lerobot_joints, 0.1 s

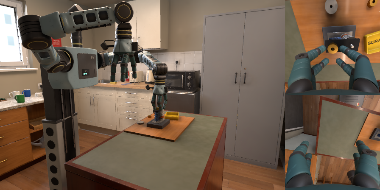R joints 127 59 -111 90 -72 101 119, 481 -339 1200, 0 0 -100, 0 100 0, 112, tips 19 -66 131, 19 66 131, -19 66 131, -19 -66 131. L joints 101 11 -117 70 -71 71 127, 542 49 990, 0 0 -100, 28 96 0, 32, tips 19 24 131, 19 -24 131, -19 -17 130, -19 17 129. Torso joints 775. Base. Camera 737 -994 1253, -27 95 -18, 96 27 -1
{"right_j1.pos": 127.4, "right_j2.pos": 59.3, "right_j3.pos": -111.4, "right_j4.pos": 90.1, "right_j5.pos": -71.6, "right_j6.pos": 101.2, "right_j7.pos": 119.1, "right_grip.pos": 100, "right_thumb_x.pos": 18.6, "right_thumb_y.pos": -65.9, "right_thumb_z.pos": 131.2, "right_index_x.pos": 18.6, "right_index_y.pos": 65.7, "right_index_z.pos": 131.2, "right_middle_x.pos": -18.6, "right_middle_y.pos": 65.7, "right_middle_z.pos": 131.2, "right_ring_x.pos": -18.6, "right_ring_y.pos": -65.7, "right_ring_z.pos": 131.2, "left_j1.pos": 100.7, "left_j2.pos": 11.4, "left_j3.pos": -116.8, "left_j4.pos": 69.9, "left_j5.pos": -70.8, "left_j6.pos": 71.1, "left_j7.pos": 126.6, "left_grip.pos": 29, "left_thumb_x.pos": 18.7, "left_thumb_y.pos": 24.5, "left_thumb_z.pos": 130.9, "left_index_x.pos": 18.6, "left_index_y.pos": -24.0, "left_index_z.pos": 131.0, "left_middle_x.pos": -18.6, "left_middle_y.pos": -16.7, "left_middle_z.pos": 129.5, "left_ring_x.pos": -18.6, "left_ring_y.pos": 17.2, "left_ring_z.pos": 129.4, "t1.pos": 774.9, "forward.pos": 0.0, "left.pos": 0.0, "turn_left.pos": 0.0}

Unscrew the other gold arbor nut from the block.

{"right_j1.pos": 127.4, "right_j2.pos": 59.3, "right_j3.pos": -111.3, "right_j4.pos": 90.1, "right_j5.pos": -71.6, "right_j6.pos": 101.2, "right_j7.pos": 119.1, "right_grip.pos": 100, "right_thumb_x.pos": 18.6, "right_thumb_y.pos": -65.8, "right_thumb_z.pos": 131.2, "right_index_x.pos": 18.6, "right_index_y.pos": 65.7, "right_index_z.pos": 131.2, "right_middle_x.pos": -18.6, "right_middle_y.pos": 65.7, "right_middle_z.pos": 131.2, "right_ring_x.pos": -18.6, "right_ring_y.pos": -65.7, "right_ring_z.pos": 131.2, "left_j1.pos": 99.2, "left_j2.pos": 11.4, "left_j3.pos": -114.0, "left_j4.pos": 70.7, "left_j5.pos": -73.6, "left_j6.pos": 72.5, "left_j7.pos": 93.7, "left_grip.pos": 28, "left_thumb_x.pos": 18.8, "left_thumb_y.pos": 23.5, "left_thumb_z.pos": 130.8, "left_index_x.pos": 18.6, "left_index_y.pos": -23.6, "left_index_z.pos": 130.9, "left_middle_x.pos": -18.6, "left_middle_y.pos": -22.1, "left_middle_z.pos": 130.5, "left_ring_x.pos": -18.6, "left_ring_y.pos": 21.6, "left_ring_z.pos": 130.2, "t1.pos": 774.8, "forward.pos": 0.1, "left.pos": -0.1, "turn_left.pos": 0.0}
